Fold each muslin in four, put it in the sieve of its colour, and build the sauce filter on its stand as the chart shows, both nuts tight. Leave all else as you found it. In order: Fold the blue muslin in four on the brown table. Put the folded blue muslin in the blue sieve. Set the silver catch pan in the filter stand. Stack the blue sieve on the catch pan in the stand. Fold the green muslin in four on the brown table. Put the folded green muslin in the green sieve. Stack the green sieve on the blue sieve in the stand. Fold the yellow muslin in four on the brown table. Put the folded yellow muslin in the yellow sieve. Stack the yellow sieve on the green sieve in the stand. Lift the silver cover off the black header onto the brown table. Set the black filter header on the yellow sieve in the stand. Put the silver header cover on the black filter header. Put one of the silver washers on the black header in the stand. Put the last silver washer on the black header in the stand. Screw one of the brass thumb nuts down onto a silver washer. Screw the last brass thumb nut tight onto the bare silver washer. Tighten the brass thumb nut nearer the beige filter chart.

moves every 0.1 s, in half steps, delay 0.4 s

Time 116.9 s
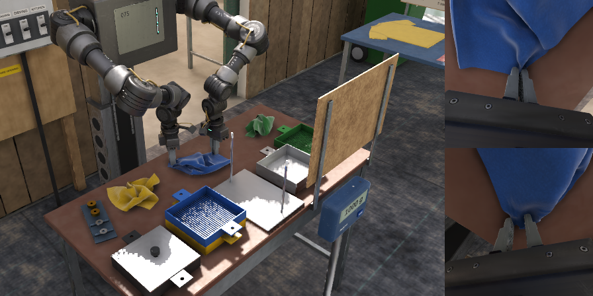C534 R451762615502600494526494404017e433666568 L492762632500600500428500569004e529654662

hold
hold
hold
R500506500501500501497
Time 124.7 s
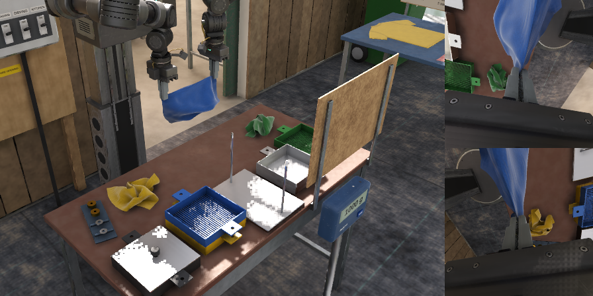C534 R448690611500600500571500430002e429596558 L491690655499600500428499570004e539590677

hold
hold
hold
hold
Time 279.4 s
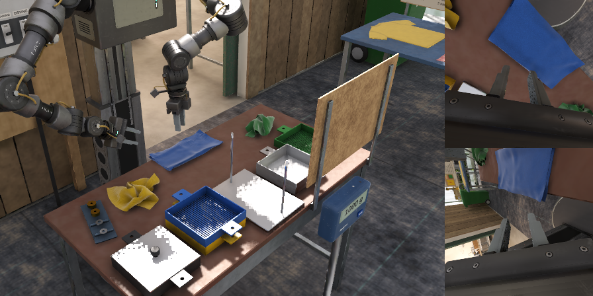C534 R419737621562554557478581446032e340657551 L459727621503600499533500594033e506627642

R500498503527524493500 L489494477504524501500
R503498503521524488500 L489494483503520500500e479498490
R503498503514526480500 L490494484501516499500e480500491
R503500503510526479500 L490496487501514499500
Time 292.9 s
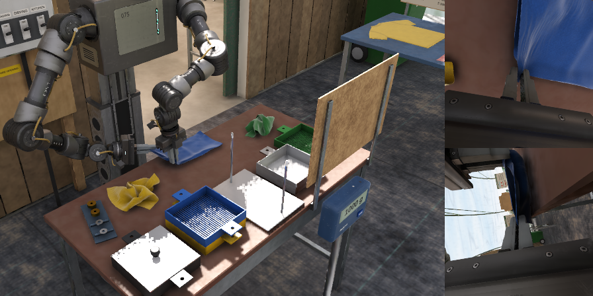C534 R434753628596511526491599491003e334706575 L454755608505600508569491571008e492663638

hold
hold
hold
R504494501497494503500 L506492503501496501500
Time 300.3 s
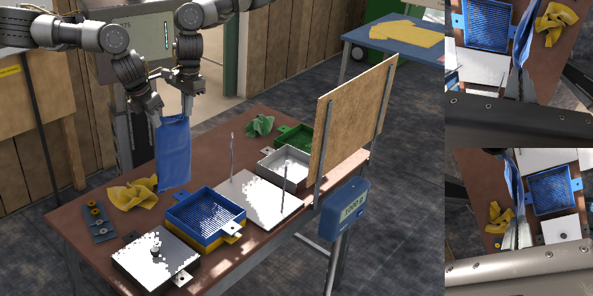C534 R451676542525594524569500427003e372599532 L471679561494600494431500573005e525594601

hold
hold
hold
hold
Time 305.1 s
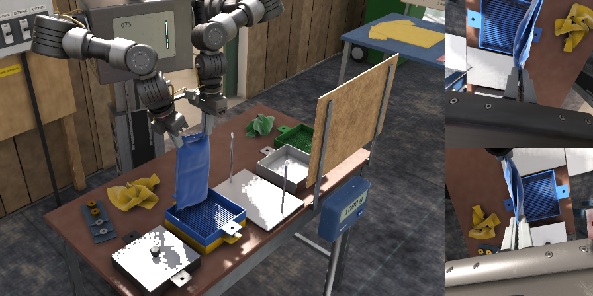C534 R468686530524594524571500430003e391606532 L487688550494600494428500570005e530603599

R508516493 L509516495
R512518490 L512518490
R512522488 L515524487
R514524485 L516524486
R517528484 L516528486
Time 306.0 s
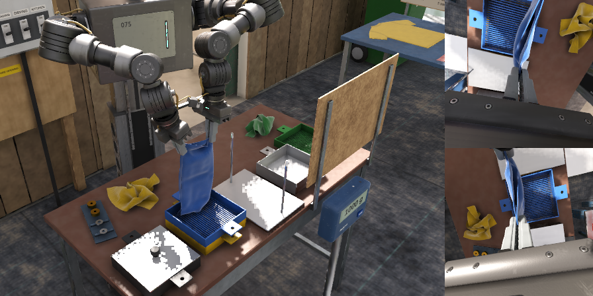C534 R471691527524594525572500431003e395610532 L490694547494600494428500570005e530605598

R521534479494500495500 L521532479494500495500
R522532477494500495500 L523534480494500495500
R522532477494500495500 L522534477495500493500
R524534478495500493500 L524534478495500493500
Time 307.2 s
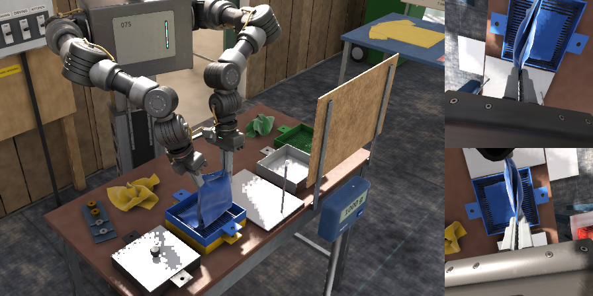C534 R483711514532593517571488431003e408625534 L503713534503599485429513569005e528619594

R518530482492500494500 L515530483493500492500
R513526486495500496500 L513524486
R512518490497500496500 L511518492495500496500
L507510495
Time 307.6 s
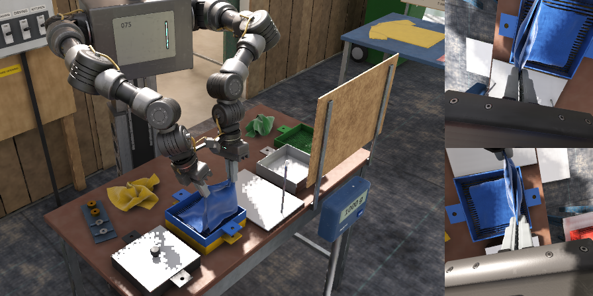C534 R488718510537592512571481432003e410631535 L507720530508598481430519568004e527623593

R501502498498502499500
hold
hold
hold
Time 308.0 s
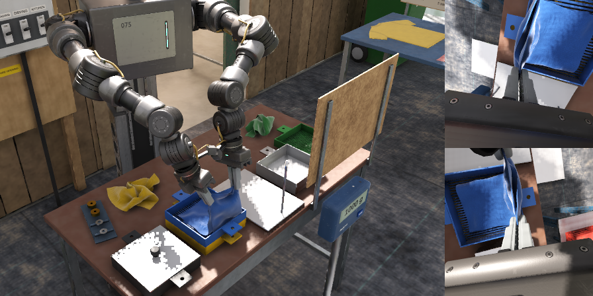C534 R490722508539591510570477433003e413636536 L510725528511597477430524568004e526627592

R500500500
L499500502
R496504505 L495502506
R488508510502498501500 L488506510502500501500
R481514515504500502500e484494492 L481512515504500502500
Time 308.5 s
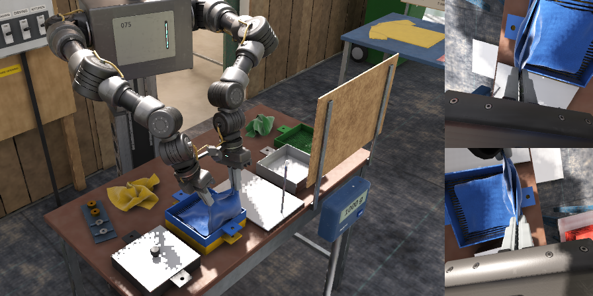C534 R490722508540591509570476432003e412637536 L510725528511597477430524568004e526627592

R477518520504500502500e478494490 L475516519505502504500
R473522523503500504500e477502489 L473520523505502504500
R473524524503500504500e475510488 L473524523
R474526525503502504500e477510489 L473528524503502504500
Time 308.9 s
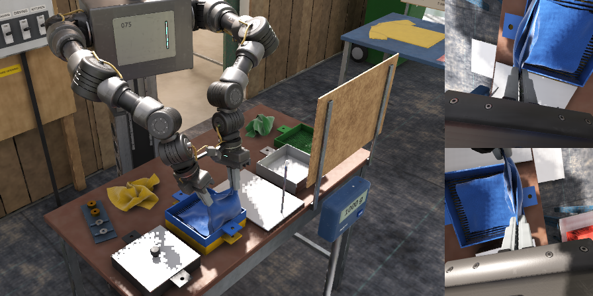C534 R489723509539591510570477433003e411637535 L509726529511597478430523568004e526627592

R473526524504502502500 L475526524
R474528525504502502500 L476526522503502504500
R473528523504502502500 L476526522504502502500
R478528523503502504500 L479526521504502502500
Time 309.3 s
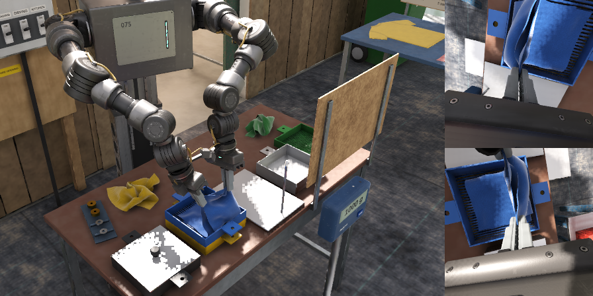C534 R484728513537592511570480432003e407637533 L503730533508598480430520569004e526630591

R477528520503502504500 L480526519502504501500
R480528519 L482524518501504503500
R480526519502504501500 L482524518501504503500
R482526518502504501500 L484524514503502504500
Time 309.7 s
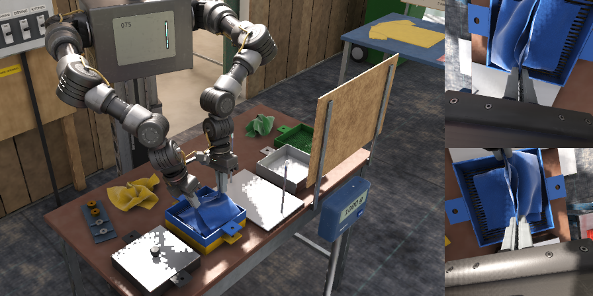C534 R479733518536592513569482430003e402639531 L499735538506598482431517570004e526633591

R483526516504504502500 L485522513504502502500
R485526513 L488522512502504501500
R488524512501504503500 L488522510
R488522510 L489520508500504500500e491510496
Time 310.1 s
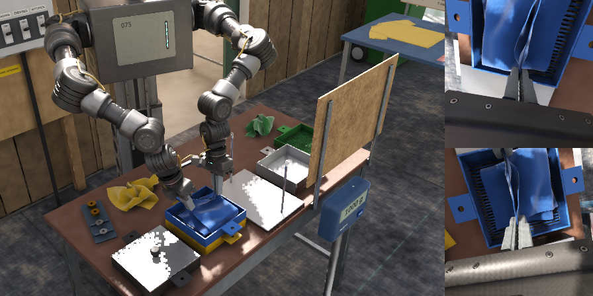C534 R475739522535593513568484429003e399642530 L495740541504598483432515572004e526637591

R488520510500504500500 L492518507e491508496
R489520508 L495516506500504500500
R492520507500504500500 L494516504
R496516505 L496514503
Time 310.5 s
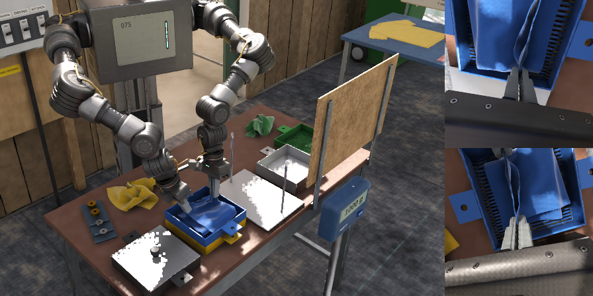C534 R472744524534593514567486427003e397646530 L493745543503599484433514573004e525640591

R498512504 L498510504500502500500
R499506502 L499504502
hold
hold
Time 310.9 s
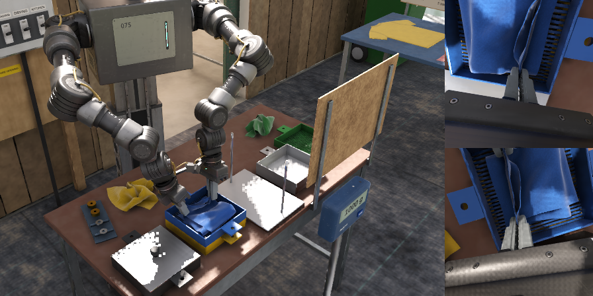C534 R470748526534593513565486426003e395649530 L491748544503599484435514575004e524642590

hold
R500500500500500500510 L500500500500500500510
R499500502500500500512 L499502502
R498500504 L496502505
R496500505 L495502506
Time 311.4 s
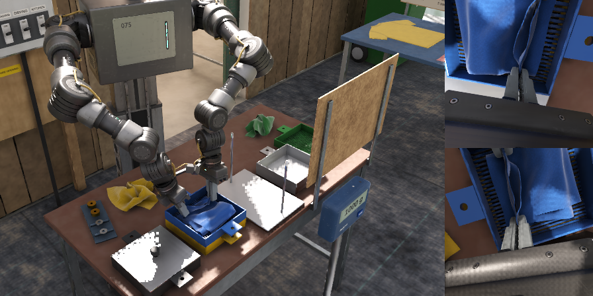C534 R470749526535593513565486426003e395650530 L491749544503599484435514575004e524643590

R495498506 L492500507
R493498510 L491500509
R490498511 L488500512
R490500511 L489500513
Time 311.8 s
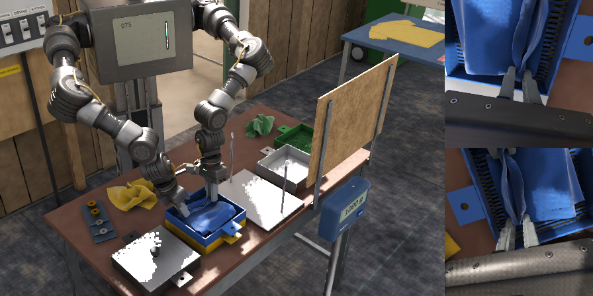C534 R470749526535593513565486426015e395650530 L491749545503599484435514575014e524643590

R491498509e495492497 L489498513500500500503
R494496508500500500503 L491496509
R495484506 L492486507
R494474504 L495474506500500500503
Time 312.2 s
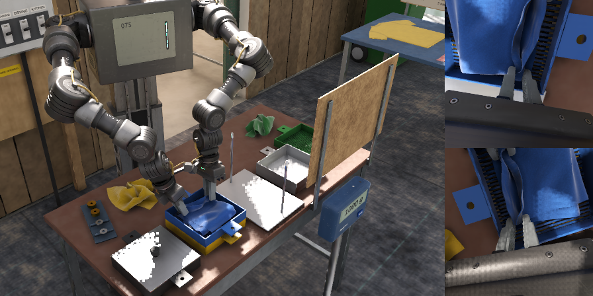C534 R468749528535593513565486426015e393649529 L489749547503599484435514575015e524643590

R495460502 L496458503
R493454501 L498454504502502501500
R487450500503496504500 L504454502504506500500
R480450499505494504500 L509454500509508500500
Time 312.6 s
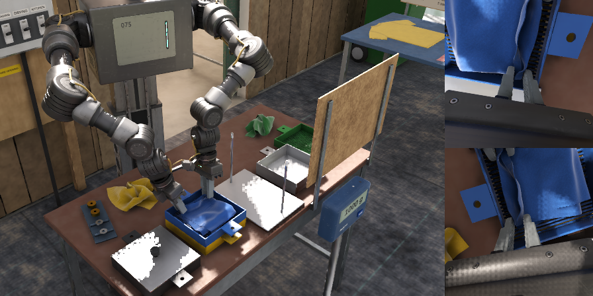C534 R467747530535593513565486425018e392648529 L487748549503599484435514575018e524643590

R476446495506492505503 L517452497510508498500e500452500
R470446492506492505500 L522452495510508498500
R472452493505492504500 L521460494507508499500
R478466496505494504500 L517470497507506499500
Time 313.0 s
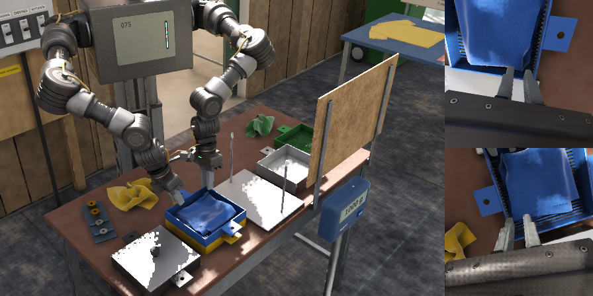C534 R465738530533593514566487426018e389642527 L487739549502599485437513577018e525637591

R488482497 L510484498504502500500
R496492498
hold
hold
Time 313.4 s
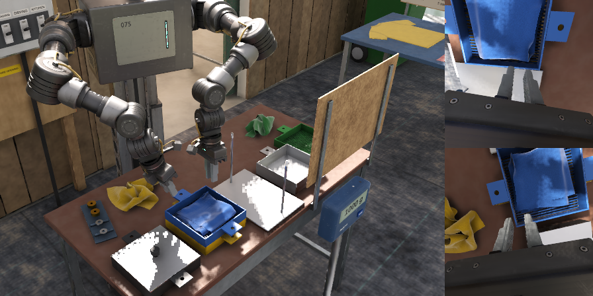C534 R459728528530594519570492429021e385634526 L491730548502600491441509581018e526629591

hold
R496494503503500499500 L513492502500508500503
R494486504505500498500 L527482504503516499500
R488476505511502496500 L546470507504524500500
R485472508513502495500e470486494 L556466509506530501500
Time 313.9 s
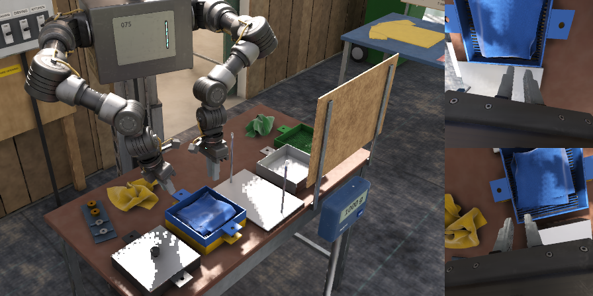C534 R459727528529594520571493430021e384632526 L492729548502600493442507581018e526627591

R484470510514502494500 L562464510506534501500
R486470511514500494500 L560468514506536501500
R485472513516502494500 L556476518506536501500
R485472513516502494503 L551484523506538501500
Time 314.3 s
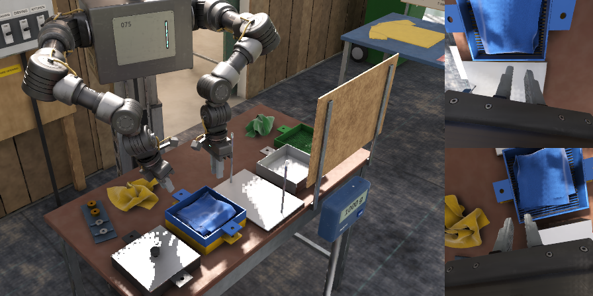C534 R457724529530593523571495429021e382631526 L496726548502600494450506586021e528624593

R488476512513504491500 L549492526504538500500
R490478511512508490500 L547498527503536499503e537496529
R490480511511512487500 L546500529501536498500e539502530
R490480511509512486500 L543500530500536500500e539506530
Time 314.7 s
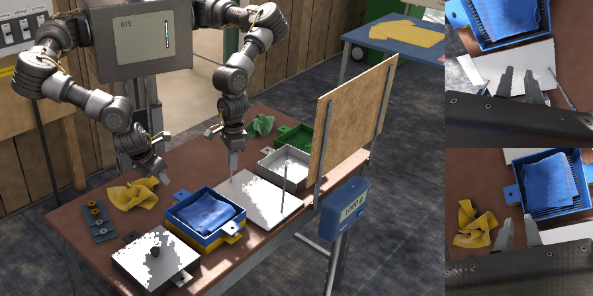C534 R454719531534589532570499428021e376629525 L508720551500600498472502596021e535618598

R493482510510512485500 L543498530500536500500
R492482512511510486500 L542500532500536500500e539500534
R490482511511510486500 L543500534500536500500
R490482511509510486503 L544500537500538500500
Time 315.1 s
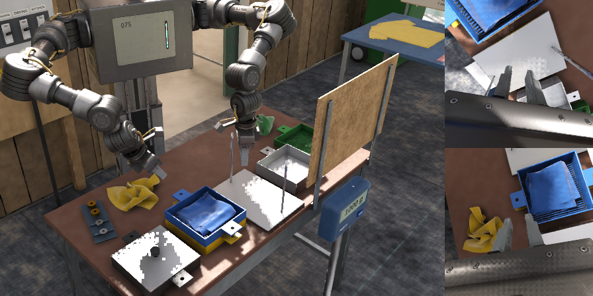C534 R452714533541583537566501425024e367631525 L518719556500600500497500600024e542617603

R492484512509512486500 L544500537500538500500e535500537
R492482512509512486500 L543500539500536500500e540508542
R490482511510512485500 L543504543500534500500e539508543
R489480513511514481500 L548508548500534500500e541510549
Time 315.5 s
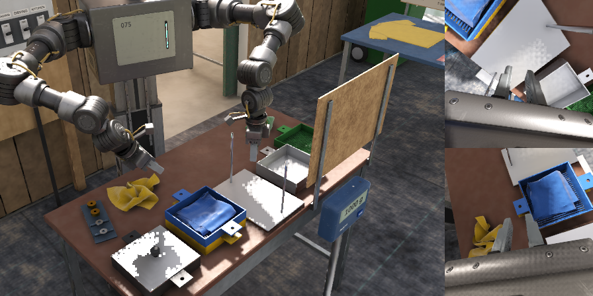C534 R450710535552576539560500420024e357634525 L526719562500600500521500598024e549616610

R489480514513514477500 L553524555500532500500e546528556
R488476516514516476503 L556538558500530500500e547544559
R489478513514516476500 L550554553500530500500
R493482510512516475500 L538564541500530500500e527552535
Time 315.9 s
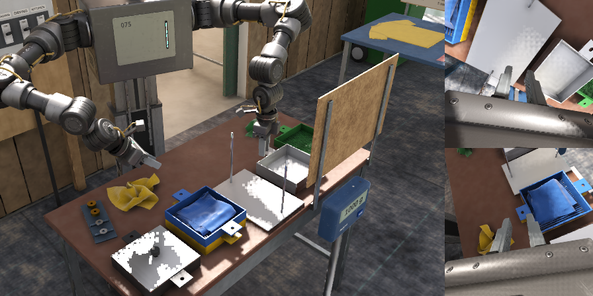C534 R449707537562568539554499416027e347637527 L535719570500600500545500589024e557617618

R496490505508510484500 L521572521500520500500e514564516
R498498499503504493500 L507576508e504562500
L502568501
R500502500 L500556500
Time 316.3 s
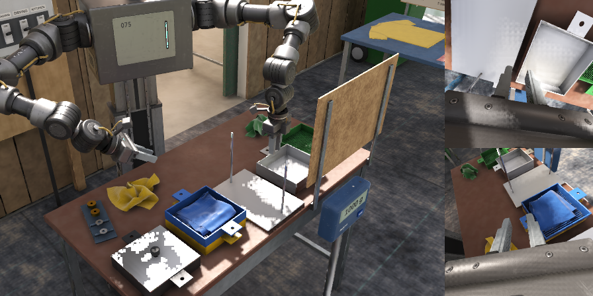C534 R447703540575554537544500410029e335644531 L545726581499600500563501577024e566623629

L500530500
R499498502
hold
hold
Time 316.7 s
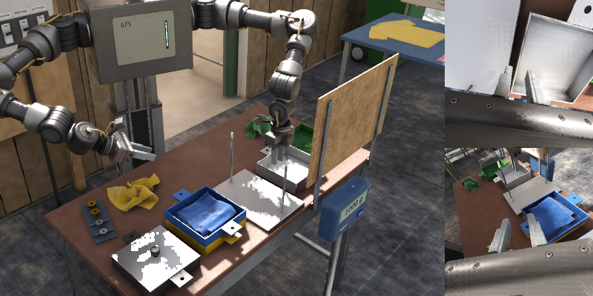C534 R446702540581547535540500408030e331647532 L548740584499600500570500571024e567635630

hold
R500500500500500500497 L500508500
L498516499
R499500502500500500491 L498528499501500498500
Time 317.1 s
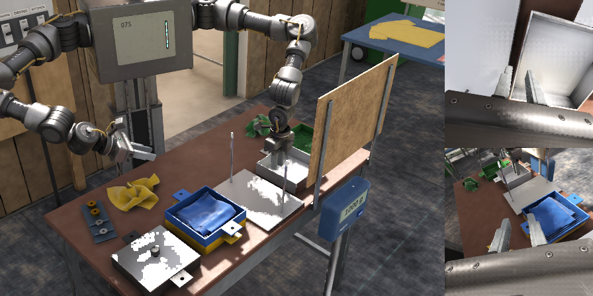C534 R446702540581547535540500408030e331647532 L548744584499600500570501571024e567637629

R500500500500500500488 L498536499
L500540500
R500500500500500500497 L500540500
L500532500
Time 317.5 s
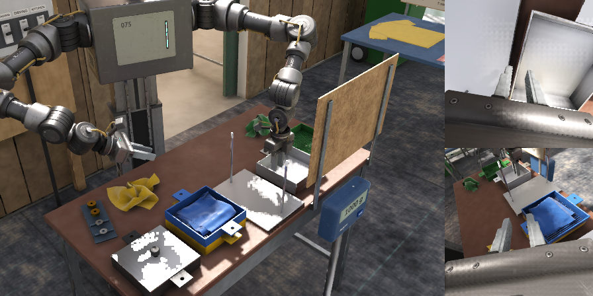C534 R446702540581547535540500408027e331647532 L548746584499600500570501572024e566638629

L498524499
L500512500
hold
hold
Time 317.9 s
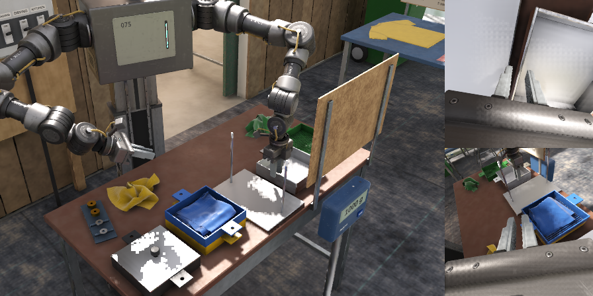C534 R446702540581547535540500408012e331647533 L548753583500600500570500572024e565644627

L500500500
hold
L500500500500500500476
hold
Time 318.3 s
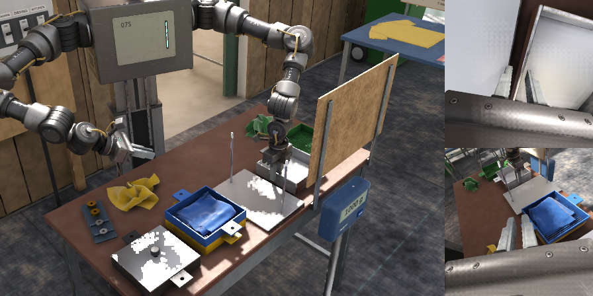C534 R446702540581547535540500408012e331647533 L548756583500600500570500572024e564646626

hold
hold
hold
hold
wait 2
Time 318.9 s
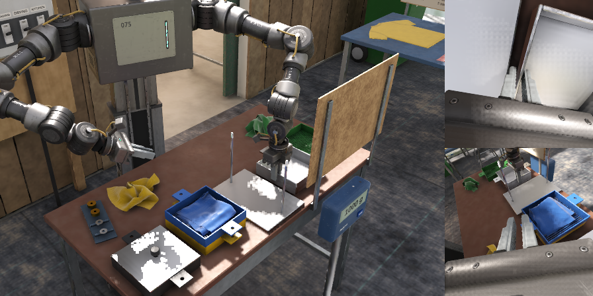C534 R446702540581547535540500408012e331647533 L548756583500600500570500572005e564646626

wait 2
L498494499
L498488499
L500478500
L501470503501500498500
L502466501
L500464500
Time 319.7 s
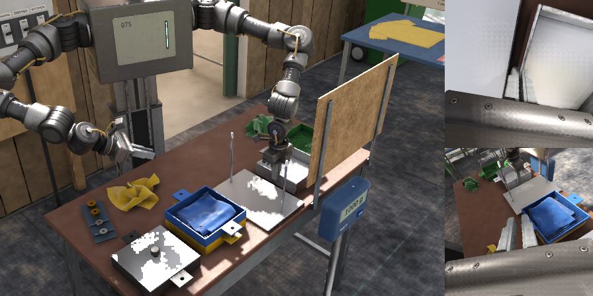C534 R446702540581547535540500408012e331647533 L548756583500600500570500572004e564646627

L500464500
L500466500
L499472502
L499480502
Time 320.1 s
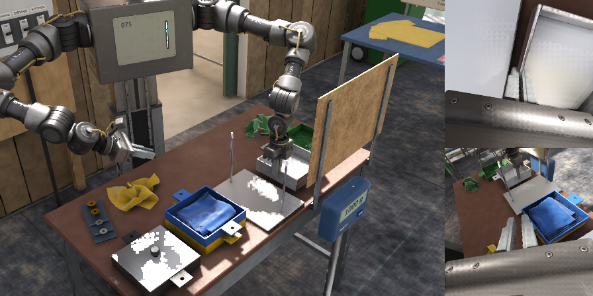C534 R446702540581547535540500408012e331647533 L548751583499600499570501572004e566643628

hold
hold
L499496502504500497500
hold
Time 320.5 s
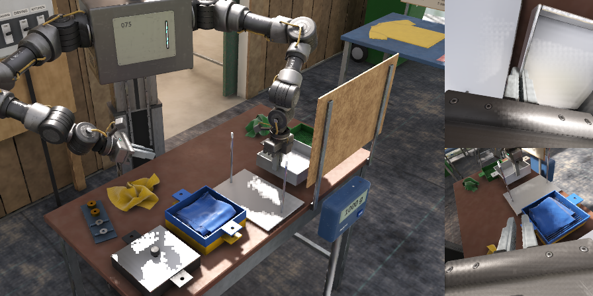C534 R446702540581547535540500408012e331647533 L548746583499600499570501572004e567639629

L500496500504500495500
hold
hold
L499496502
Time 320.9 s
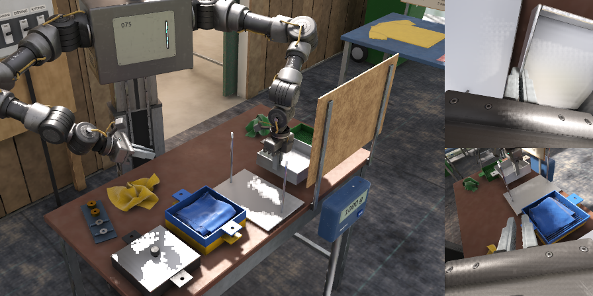C534 R446702540581547535540500408012e331647533 L548745583499600499570501572004e567639630

hold
L499488502
L500474500
L499454497
L497438496
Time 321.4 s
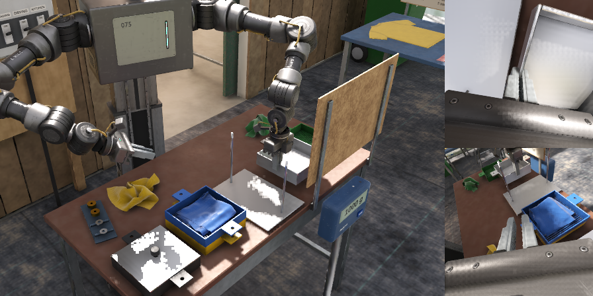C534 R446702540581547535540500408012e331647533 L548745583500600500570500572004e566639629

L495428493
L494430490
L491434487
L487438485
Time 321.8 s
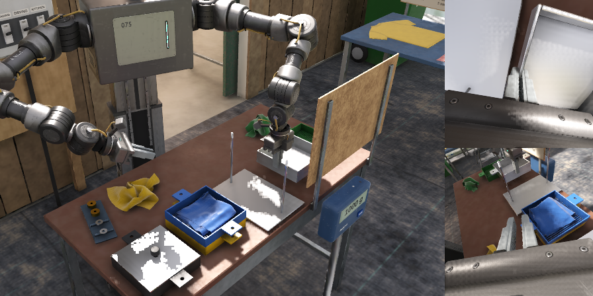C534 R446702540581547535540500408012e331647533 L548741583500600500570500572004e567636629

L482440478
L473442469
L466444461
L461448457
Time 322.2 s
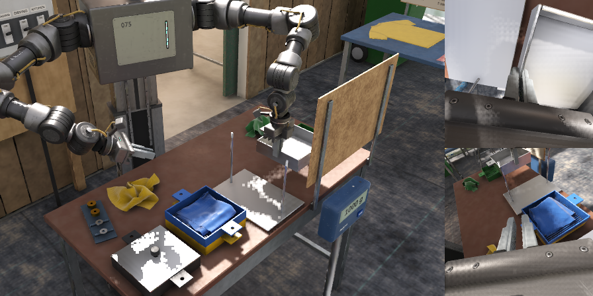C534 R446702540581547535540500408012e331647533 L547728581500600500570500572004e567629630

L457456455
L457466455
L457474455e465482458
L457482455e461486457
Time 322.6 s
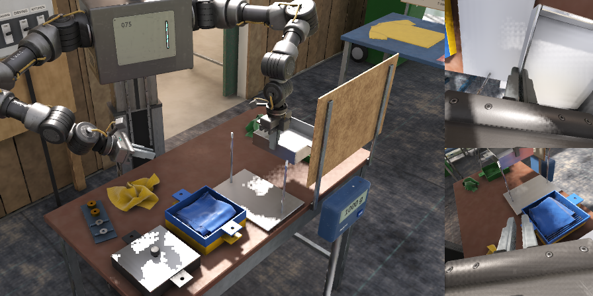C534 R446702540581547535540500408012e331647533 L542717575500600500570500572004e564622626

L455486456e459490456
L452488452e456494454
L451490454e455496456
L455494456e452498457
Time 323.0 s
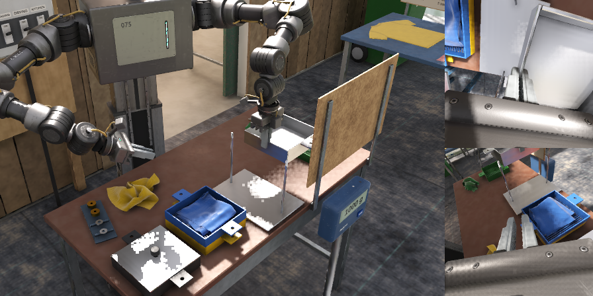C534 R446702540581547535540500408012e331647533 L534711566500600500570500572004e557619618

L459494460e456496463
L465496463e458498466
L467496466e459498469
L468498469e462500473
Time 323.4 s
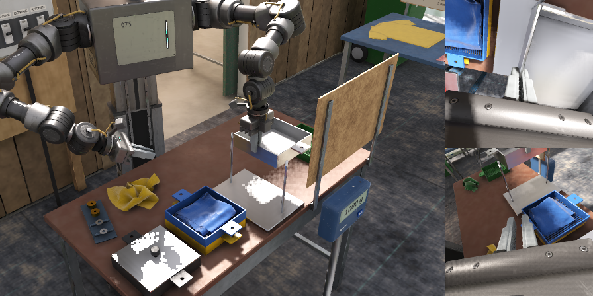C534 R446702540581547535540500408012e331647533 L525709557500600500570500572004e549618609

L473500473e465500476
L478500481e473502482
L487500489e483502489
Le493496497
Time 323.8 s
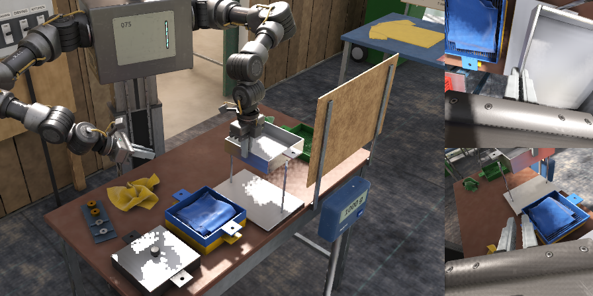C534 R446702540581547535540500408012e331647533 L517709549500600500570500572004e541619602

hold
hold
hold
L499494502
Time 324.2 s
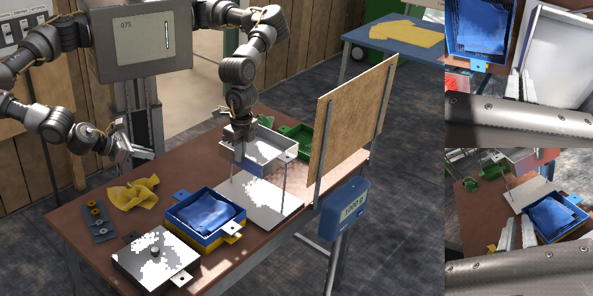C534 R446702540581547535540500408012e331647533 L513710544500600500570500572004e535620598

hold
hold
hold
hold
